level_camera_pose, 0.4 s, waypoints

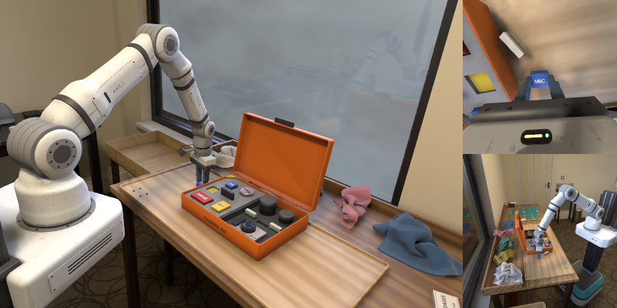R -84 607 1130, 0 100 0, -60 0 80, 35. Camera 645, 2 39 92, 100 -5 0
R479652533500600500440500580035

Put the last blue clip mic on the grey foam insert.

R484634523500600500440500580026
